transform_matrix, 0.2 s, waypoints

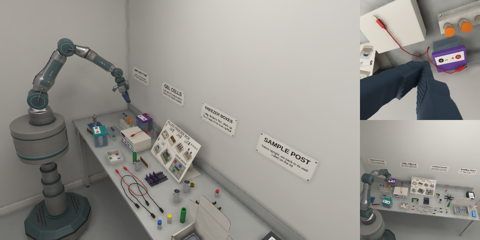R 647 -120 1193, 29 -18 -94, 54 84 1, 0. Base. Camera -54 -1713 1920, 55 70 -45, 81 -58 8
matrix: -0.791 0.540 0.287 0.647 0.510 0.842 -0.177 -0.120 -0.337 0.006 -0.941 1.193; gripper: 0.000
base: 0.000 0.000 0.000

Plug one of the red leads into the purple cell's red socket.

matrix: -0.703 0.658 0.270 0.634 0.646 0.749 -0.145 -0.132 -0.298 0.073 -0.952 1.193; gripper: 0.015
